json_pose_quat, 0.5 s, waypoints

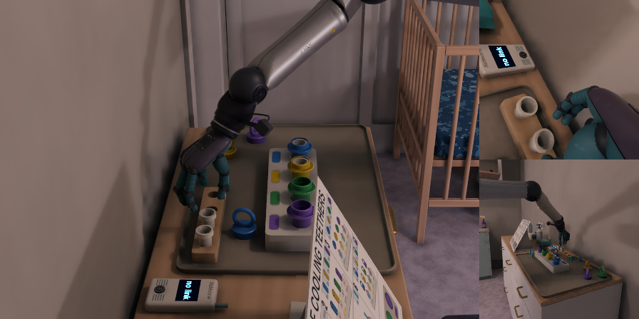R 759 182 96, 0 0 -100, 87 50 0, 49, tips 15 15 124, 24 79 125, 6 78 125, -10 40 66, -21 39 59. Base. Camera 665 1368 839, 2 -87 -48, -100 0 -4
{"arm": {"position": [0.759, 0.182, 0.096], "rotation": [0.000, 0.499, 0.866, -0.001], "gripper": 0.049, "thumb": [0.015, 0.015, 0.124], "index": [0.024, 0.079, 0.125], "middle": [0.006, 0.078, 0.125], "ring": [-0.010, 0.040, 0.066], "little": [-0.021, 0.039, 0.059]}, "base": [0.000, 0.000, 0.000]}

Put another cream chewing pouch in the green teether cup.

{"arm": {"position": [0.758, 0.183, 0.068]}}
